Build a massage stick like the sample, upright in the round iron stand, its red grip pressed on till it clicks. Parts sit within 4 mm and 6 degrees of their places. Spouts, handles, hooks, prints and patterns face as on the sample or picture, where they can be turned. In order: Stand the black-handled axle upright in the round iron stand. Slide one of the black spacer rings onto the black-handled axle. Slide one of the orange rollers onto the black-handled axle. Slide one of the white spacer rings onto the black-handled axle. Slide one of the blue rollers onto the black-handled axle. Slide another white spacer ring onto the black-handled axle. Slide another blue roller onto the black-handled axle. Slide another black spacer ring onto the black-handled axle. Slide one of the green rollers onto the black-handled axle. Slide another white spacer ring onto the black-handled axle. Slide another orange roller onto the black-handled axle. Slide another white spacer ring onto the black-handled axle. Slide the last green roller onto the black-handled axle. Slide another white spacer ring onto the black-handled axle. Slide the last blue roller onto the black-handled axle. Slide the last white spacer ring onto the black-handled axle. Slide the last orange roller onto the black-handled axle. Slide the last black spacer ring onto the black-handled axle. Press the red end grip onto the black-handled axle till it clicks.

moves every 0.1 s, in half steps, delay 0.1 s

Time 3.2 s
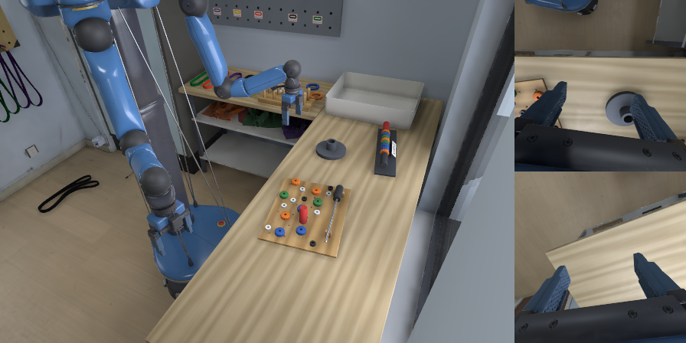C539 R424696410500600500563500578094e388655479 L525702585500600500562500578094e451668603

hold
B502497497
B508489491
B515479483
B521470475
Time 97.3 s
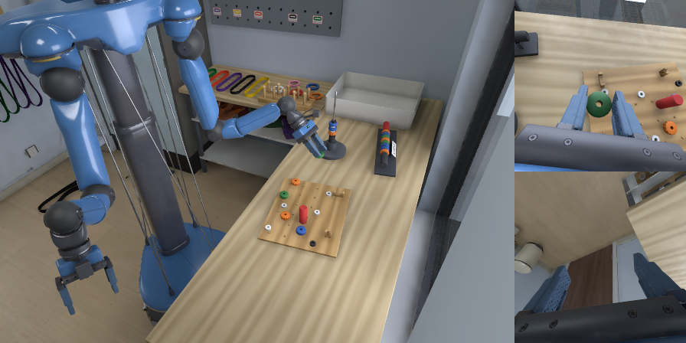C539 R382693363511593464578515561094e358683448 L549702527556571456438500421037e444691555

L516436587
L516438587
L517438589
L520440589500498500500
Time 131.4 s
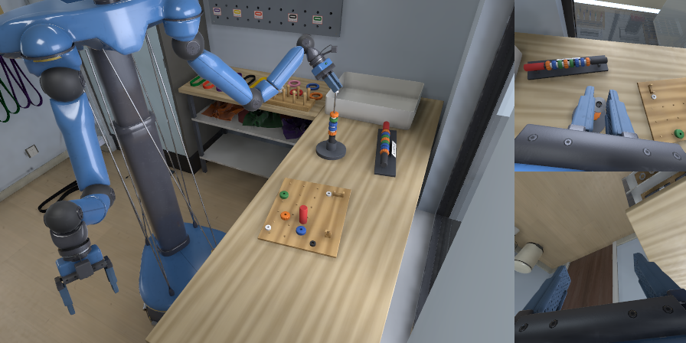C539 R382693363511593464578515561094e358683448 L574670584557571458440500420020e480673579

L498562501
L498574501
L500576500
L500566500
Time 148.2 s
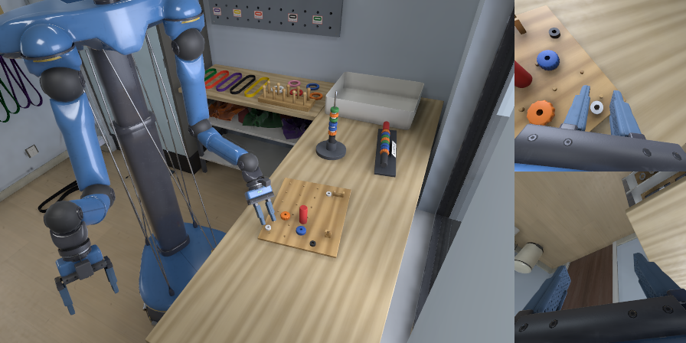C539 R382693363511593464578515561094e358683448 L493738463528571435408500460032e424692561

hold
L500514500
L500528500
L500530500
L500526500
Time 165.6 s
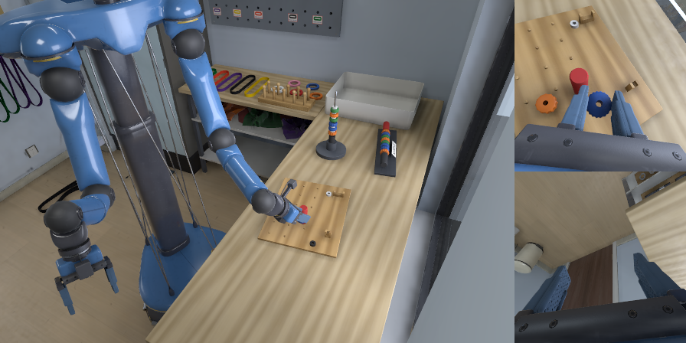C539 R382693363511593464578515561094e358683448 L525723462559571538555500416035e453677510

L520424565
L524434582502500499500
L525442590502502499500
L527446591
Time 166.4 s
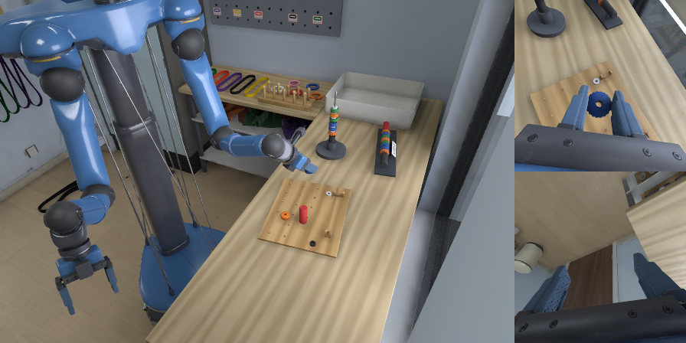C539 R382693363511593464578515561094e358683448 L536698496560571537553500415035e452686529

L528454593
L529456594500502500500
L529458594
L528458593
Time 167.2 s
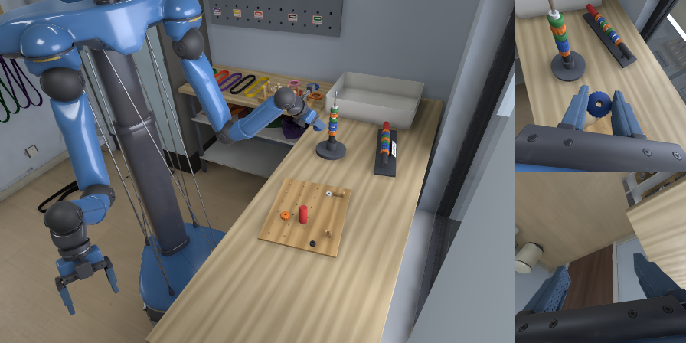C539 R382693363511593464578515561094e358683448 L550678540561571536551500414035e457687543

L532462594500502500500
L532464594
L532464594
L532466594
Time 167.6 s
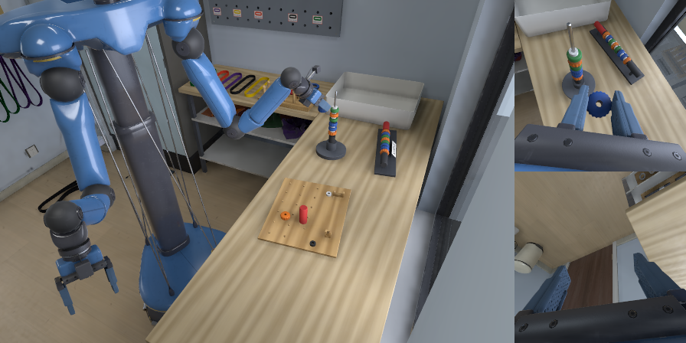C539 R382693363511593464578515561094e358683448 L557670561561571535550500413035e465685549

L534470593502502499500
L534474587
L529480570
L522490547
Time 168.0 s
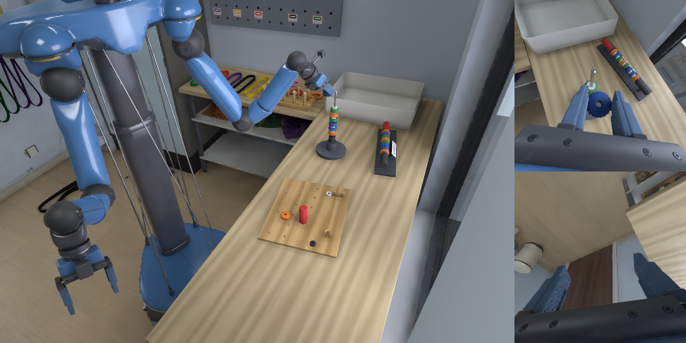C539 R382693363511593464578515561094e358683448 L564665578562571535549501413035e472682555

L511496522
hold
L499498498
hold
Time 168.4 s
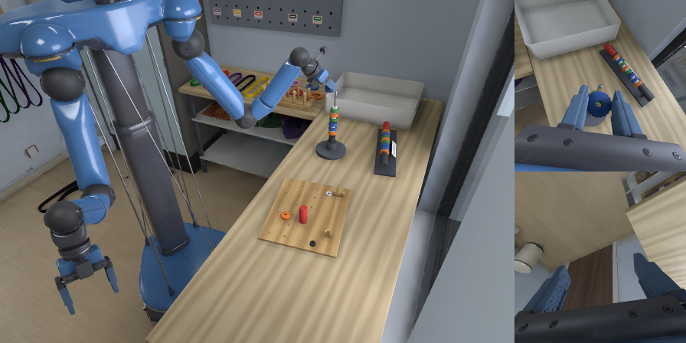C539 R383693363511593464578515561094e358683448 L566664583562570535549501413035e475680558

L501500502
L518502511
L536502519
L537504521
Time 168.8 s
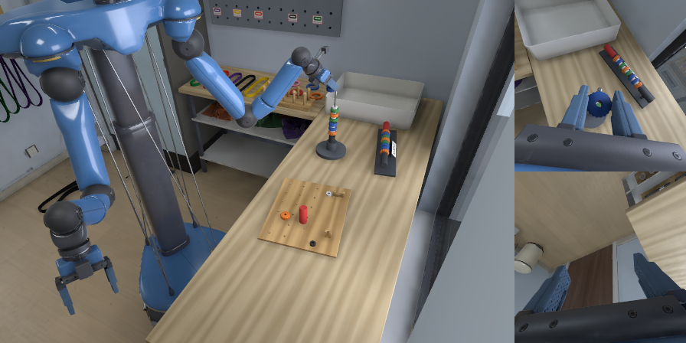C539 R382693363511593464578515561094e358683448 L569664584562571535549501413035e475680558

L527506516
L515506508499500498500
L505508503
L498512501
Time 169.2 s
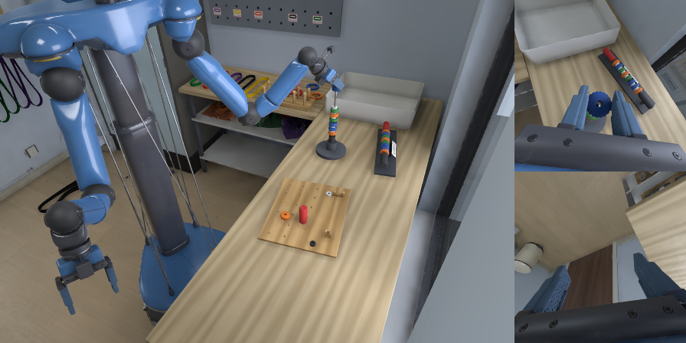C539 R383693363511593464578515561094e358683448 L574666587562571535549500413035e479678560

L498518501
L500532500
L500546500
L500560500
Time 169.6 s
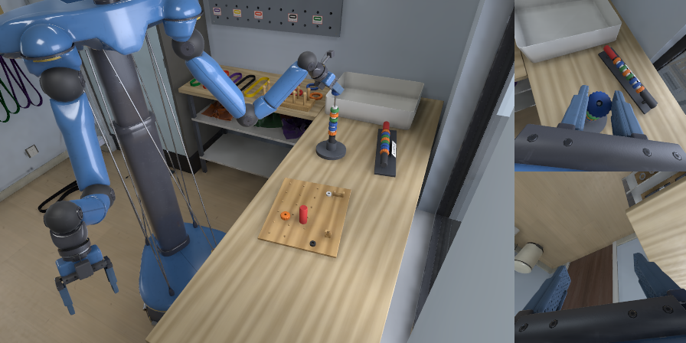C539 R382693363511593464578515561094e358683448 L574673587562571535549500413035e475680560

L500564500
L500552500
L497534500500500500513
L497518500
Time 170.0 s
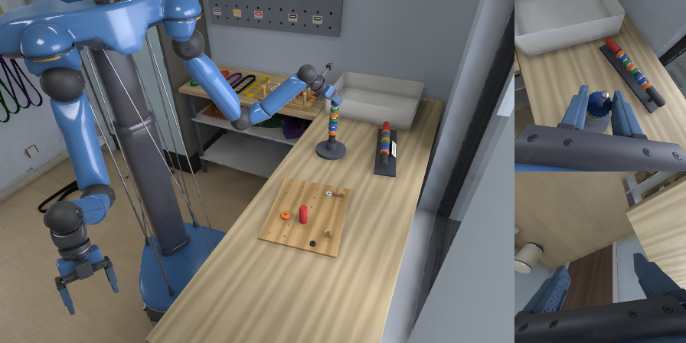C539 R382693363511593464578515561094e358683448 L574685587562571535549500413035e469683559

L500506500
hold
hold
hold
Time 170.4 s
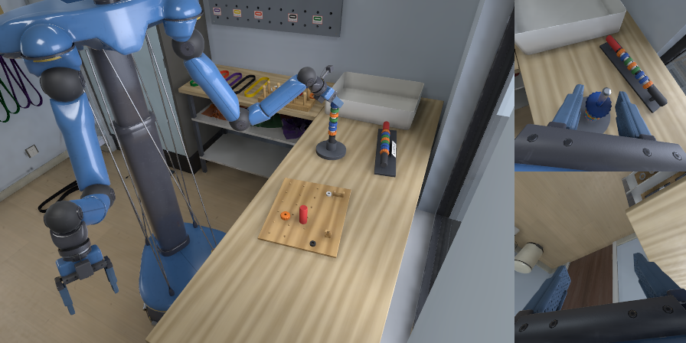C539 R382693363511593464578515561094e358683448 L574686587562571535549500413048e469683559

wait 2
L478488487
L453476474500502500500
L433472457502506499500
L423478443502512499484
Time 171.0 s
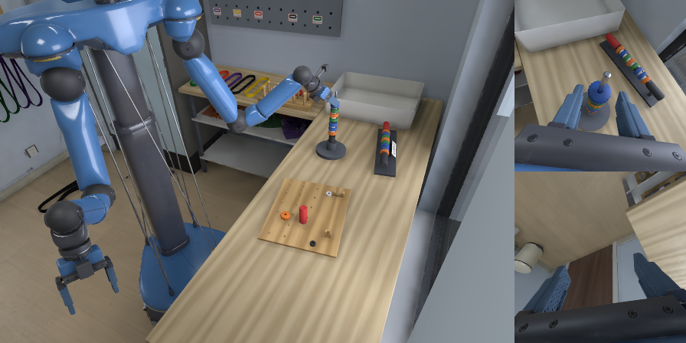C539 R383693363511593464578515561094e358683448 L567682583562570534548500412048e466685558

L433502426502518496500
L450528413502522496500
L469550407502526496500
L485562407500528494500
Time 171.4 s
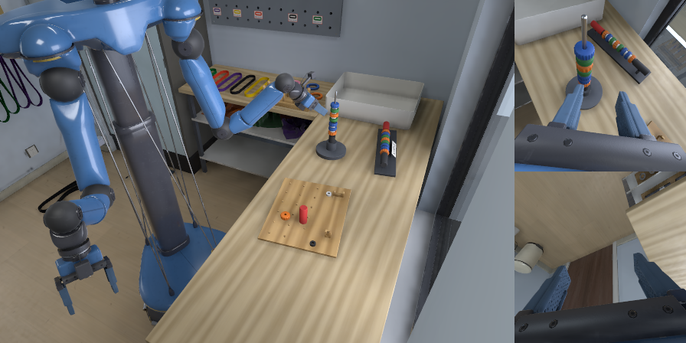C539 R382693363511593464578515561094e358683448 L554684566569568526535500406043e450690554

L495568409500528494500
L500570409502528493500
L504572411501530492500
L507574414499530493500
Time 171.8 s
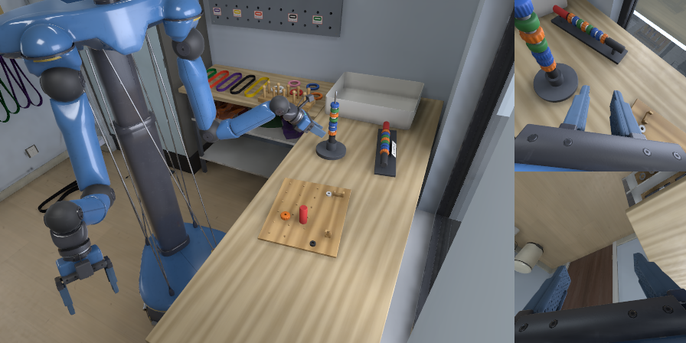C539 R382693363511593464578515561094e358683448 L553702543577564509511501401032e435692554

L511576416498530494500
L515578417499530493500
L517580419500528494500
L515580420499526496500
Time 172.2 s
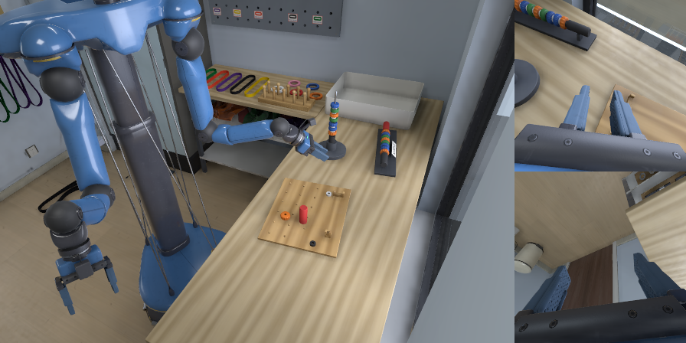C539 R382693363511593464578515561094e358683448 L556719525579560492489501401032e433692554

L514578422498522494500
L512574428498520494500
L509560444499514498500
L504542462500506500500
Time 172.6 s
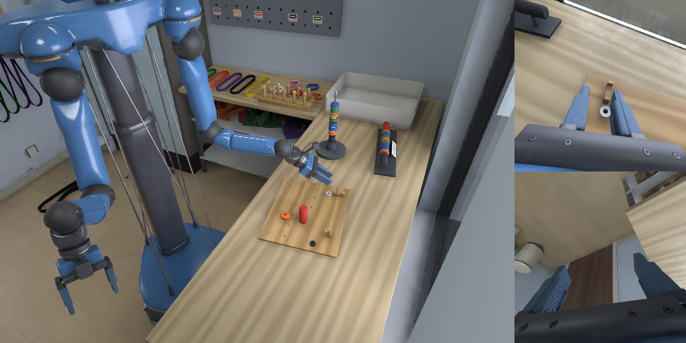C539 R382693363511593464578515561094e358683448 L558734511579558481476500403032e437692552

L501520480
hold
hold
hold
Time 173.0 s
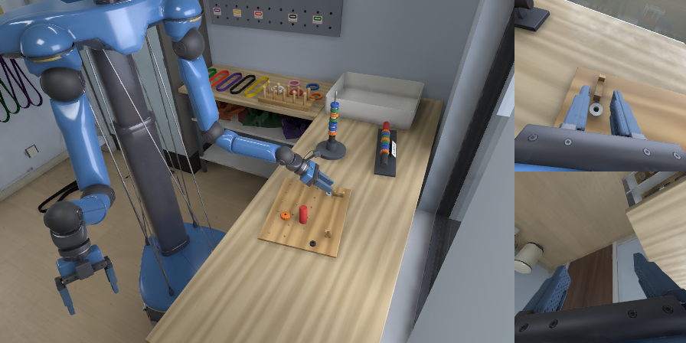C539 R382693363511593464578515561094e358683448 L558738507579558479475500403032e439692551

hold
L503514500
L503528500
L500530500
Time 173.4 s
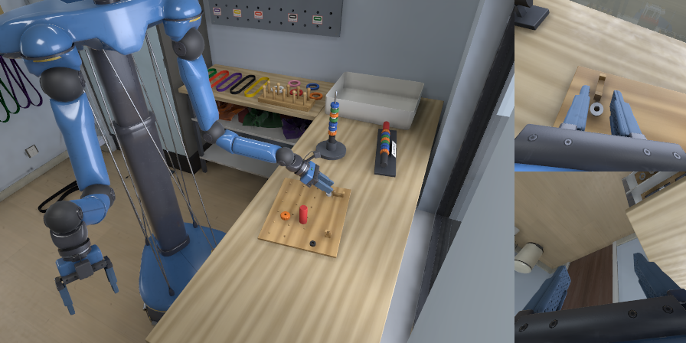C539 R382693363511593464578515561094e358683448 L558741507579558479475500403032e440692550

L498524501
L498518501
L500510500
hold
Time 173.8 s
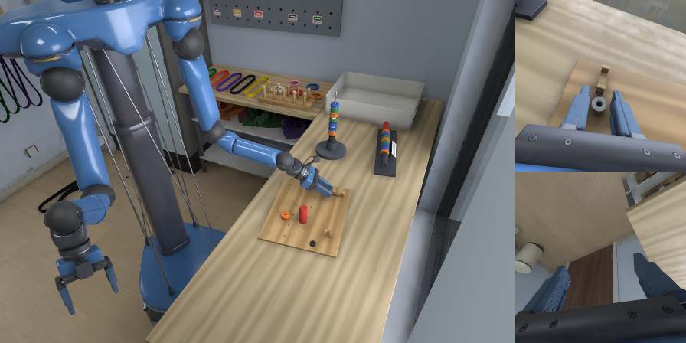C539 R382693363511593464578515561094e358683448 L558745507579558479475500403032e441691550

L500500500
L498502501500500500468
hold
L500500500
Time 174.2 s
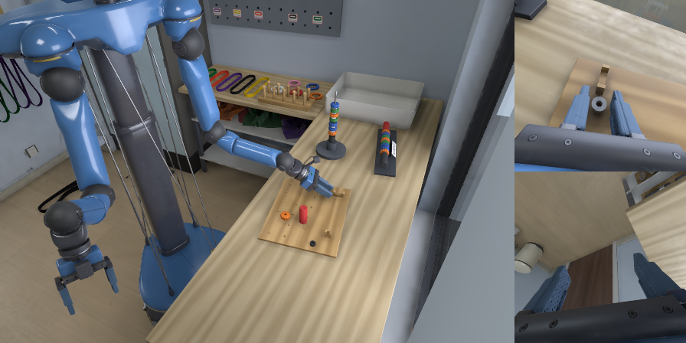C539 R382693363511593464578515561094e358683448 L558745507579557479475500403032e441691550

hold
hold
hold
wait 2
L498474501
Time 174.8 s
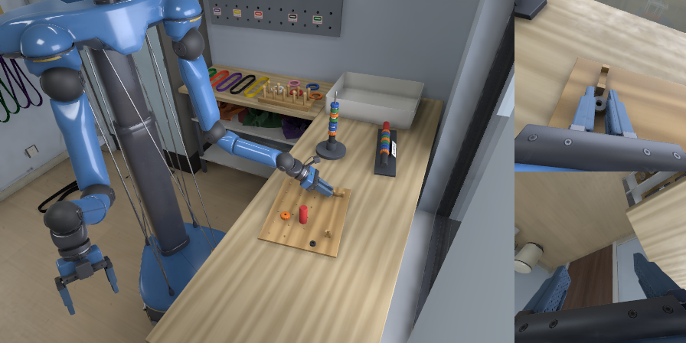C539 R382693363511593464578515561094e358683448 L558745507579558479475500403019e441691550

L498446504
L499422517500494500500
L497408530500488500500
L494404542500484500500
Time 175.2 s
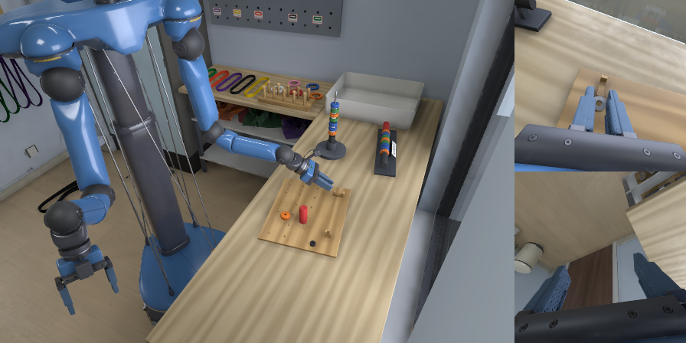C539 R383693363511593464578515561094e358683448 L558732509580558482478500403019e437692552

L495406552500480500500
L495408558500478500500
L496410562500478500500
L497414566502476499500
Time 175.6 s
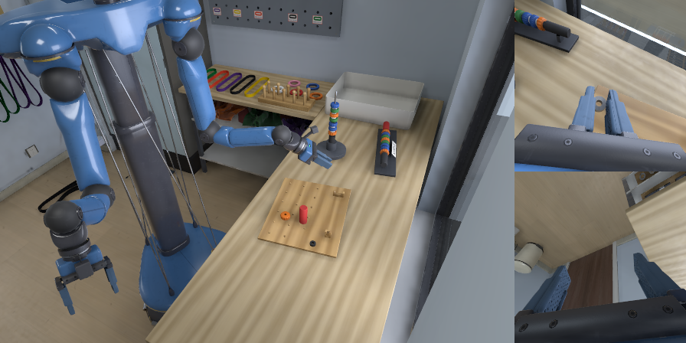C539 R382693363511593464578515561094e358683448 L557714519581558492490500400019e435692553

L498416568502474499500
L500416572500474500500
L501418577500474500500
L503420577500474500500
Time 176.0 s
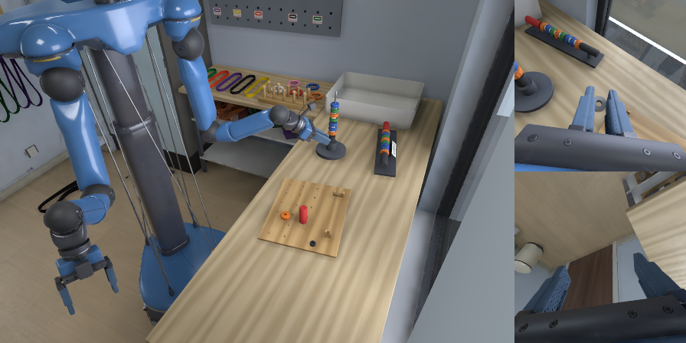C539 R382693363511593464578515561094e358683448 L556695534582557507508500400019e438692552

L505424578500474500500
L507428584502476499500
L510432587502478499500
L514438589500478500500
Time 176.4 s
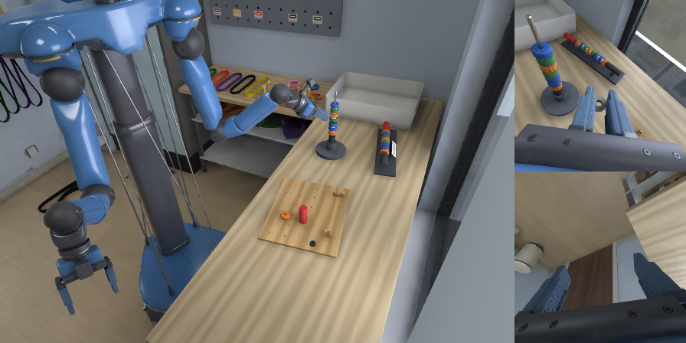C539 R382693363511593464578515561094e358683448 L557678552579557522527500404019e446691552

L519446592500478500500
L528458593501480502500
L532472589500484500500
L529486570500490500500
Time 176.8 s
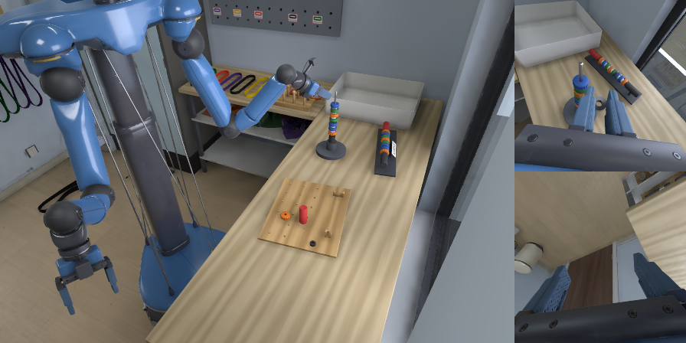C539 R382693363511593464578515561094e358683448 L562665574574558535543500410019e462686555

L522498547
L511500522
L502500506
hold
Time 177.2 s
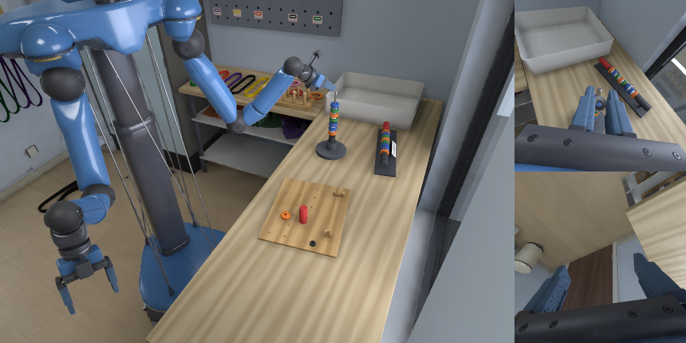C539 R383693363511593464578515561094e358683448 L566665583573558537546500411019e465685557

hold
L517502507
L532504515
L531504518
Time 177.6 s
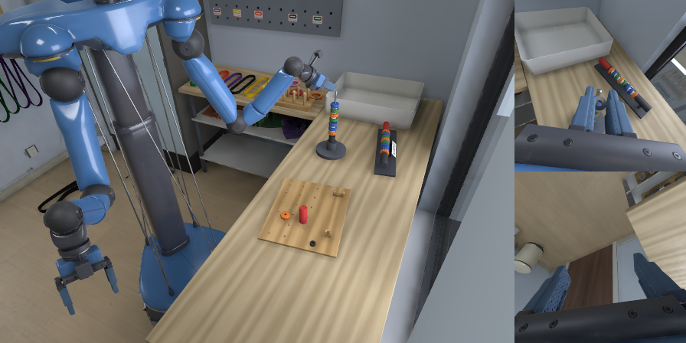C539 R382693363511593464578515561094e358683448 L568665584573558537546500411019e466685557

L523506514
L514506507
L504508502
L500514500
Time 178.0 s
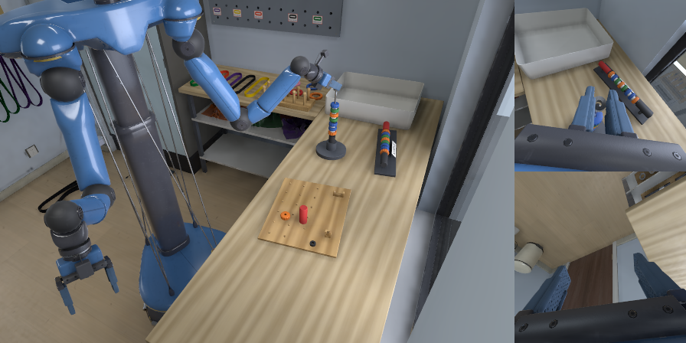C539 R383693363511593464578515561094e358683448 L573666587573558537546500411019e469683559

L500518500
L500526500
L500536500
L500546500
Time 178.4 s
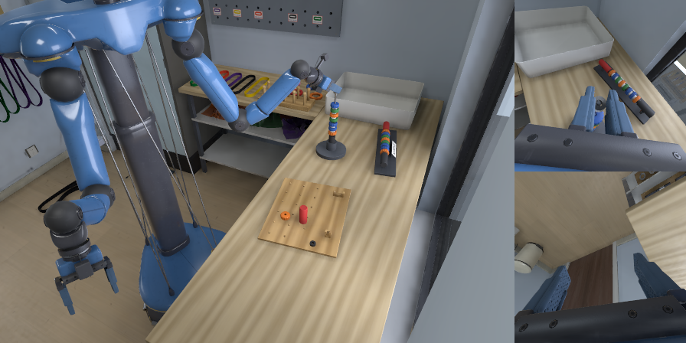C539 R382693363511593464578515561094e358683448 L574671587573558537546500411019e467684558

L500548500
L499540498
L497528500500500500515
L498512501
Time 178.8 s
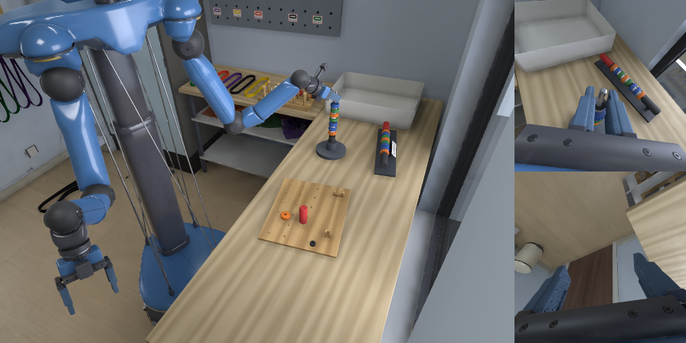C539 R382693363511593464578515561094e358683448 L574680586573558537546500411019e462686558

hold
L500500500
hold
hold
hold
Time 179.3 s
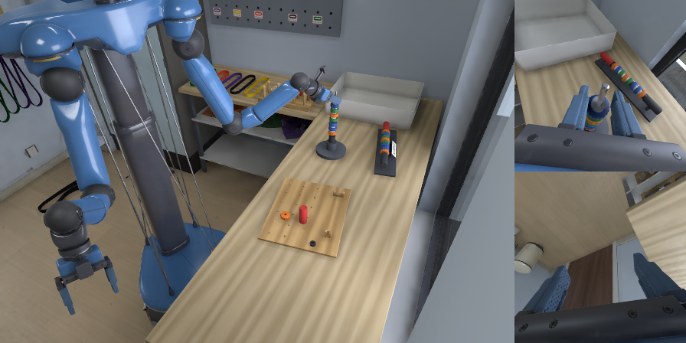C539 R382693363511593464578515561094e358683448 L573682587573558537546500411034e461687558

L479488489
L458480476
L443488457
L435504438498498501513
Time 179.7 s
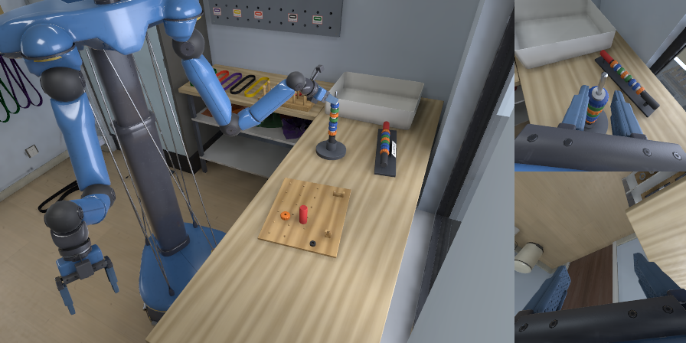C539 R383693363511593464578515561094e358683448 L566680581573558537546500411034e455689556

L438520424
L444534418498500504500
L452544417498500504500
L456546416498498504500
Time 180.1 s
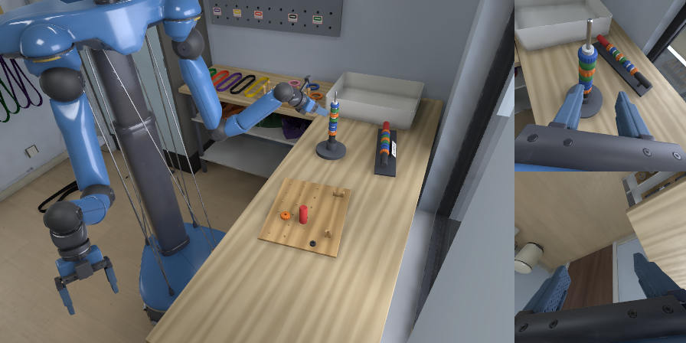C539 R382693363511593464578515561094e358683448 L553686564571559537546500411047e442691553

L456546416498498504500
L456546416498500504500
L457548415497500505500
L459548417497500505500
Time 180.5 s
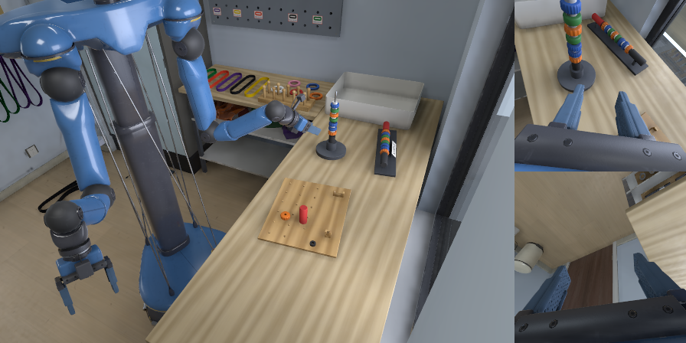C539 R382693363511593464578515561094e358683448 L543697545569562537547500412047e435692552

L459550417497500505500
L460550415495500504500
L460552415497500505500
L462552417497498505500
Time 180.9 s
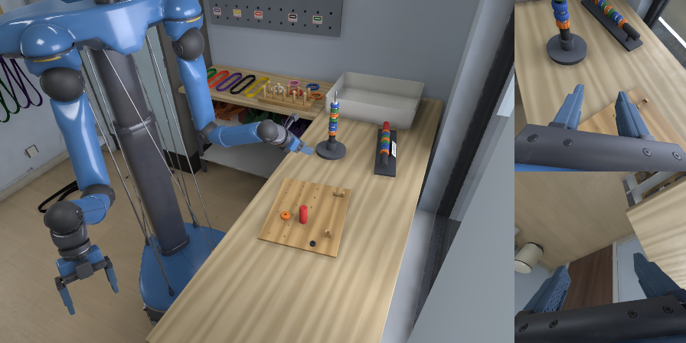C539 R382693363511593464578515561094e358683448 L534708526567565536547500412047e434692552

L462550417497498505500
L460550415
L460552415498500504500
L462552417497500505500
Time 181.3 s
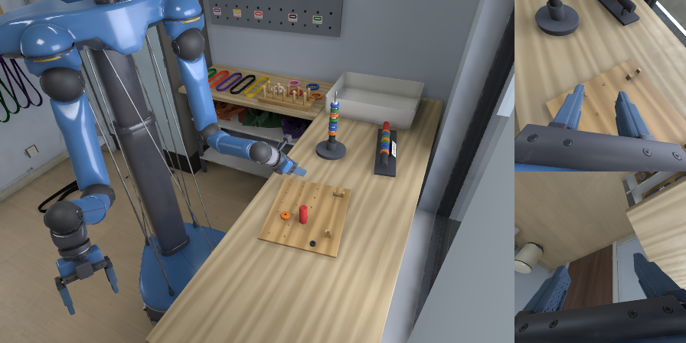C539 R382693363511593464578515561094e358683448 L526718510565567536549500413047e436692549

L463554418497500505500
L463554418495500504500
L463552421
L464550425498500504500
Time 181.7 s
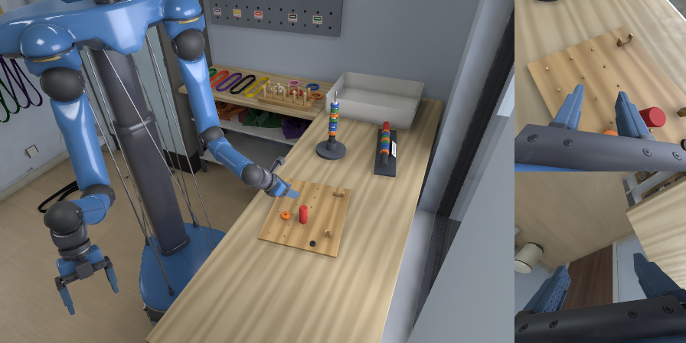C539 R382693363511593464578515561094e358683448 L517730491563569535549500413047e439691540

L471540443
L480526462
L491514481
L498504494
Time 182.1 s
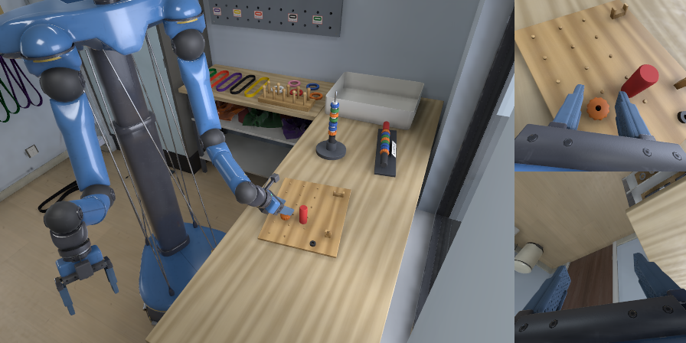C539 R382693363511593464578515561094e358683448 L512738480562570535549501413047e441689532

hold
hold
L501512502
L501524502
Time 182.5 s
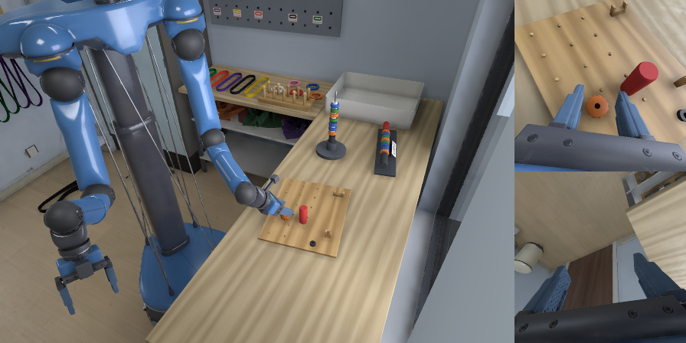C539 R382693363511593464578515561094e358683448 L511739480562570535549500413047e441688531

L498526501
L498522501
L500514500
L500508500
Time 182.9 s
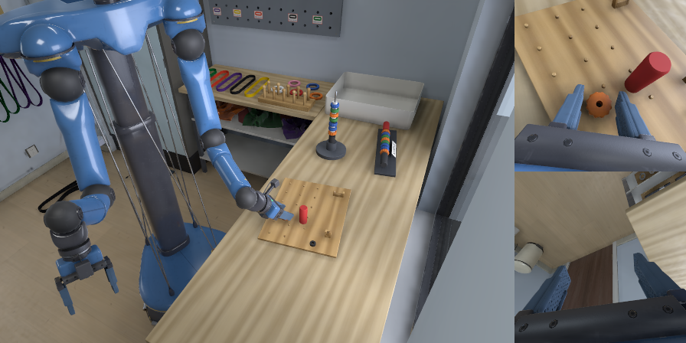C539 R382693363511593464578515561094e358683448 L511744480562570535549500413047e441688531

hold
hold
L500498500500500500460
L500498500500500500460
L500500500500500500460
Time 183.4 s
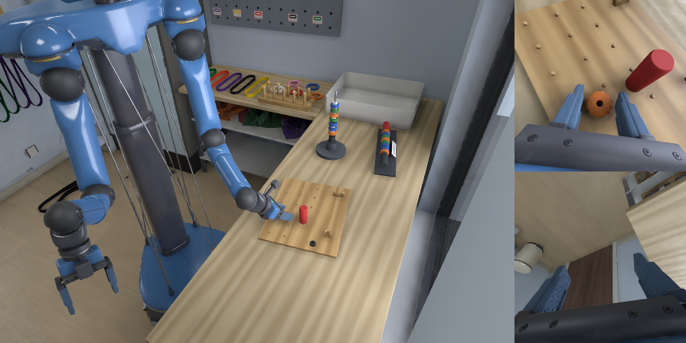C539 R382693363511593464578515561094e358683448 L511744480562570535549500413045e442688530

L500500500500500500460
L500500500500500500490
L500500500500500500490
L500500500500500500490
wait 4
L501474502
L504444507
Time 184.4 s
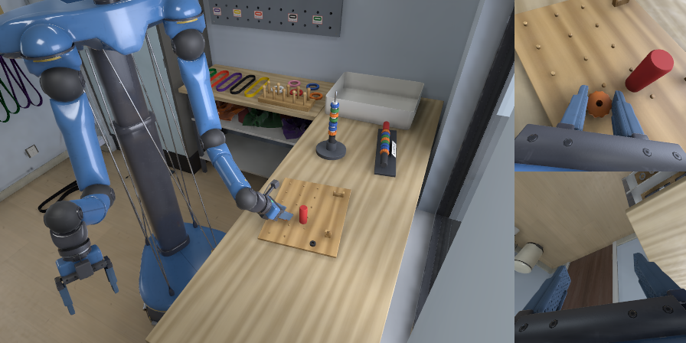C539 R382693363511593464578515561094e358683448 L511744480562570535549500413036e442688530

L511426528
L522418550500500500500
L531418566
L535422573
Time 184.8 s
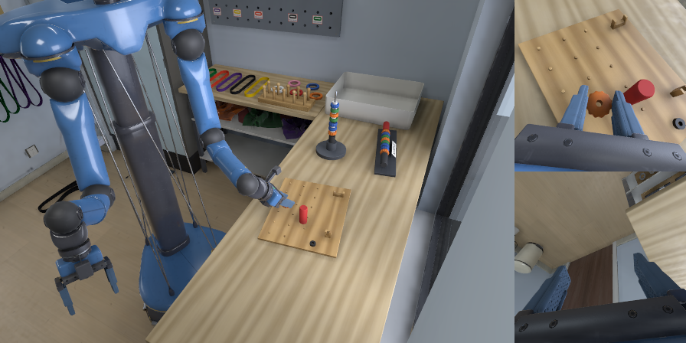C539 R382693363511593464578515561094e358683448 L515727487562571534548500413036e440690538

L538428576
L539430578
L540434579
L540436582
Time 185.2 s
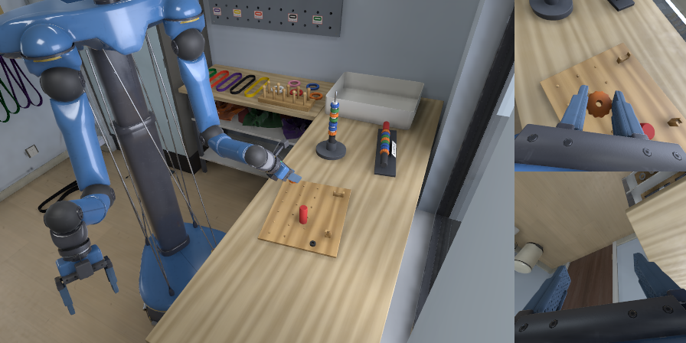C539 R382693363511593464578515561094e358683448 L522713502561571534549500413036e439691543

L540436582
L540440582
L543442582
L543440582
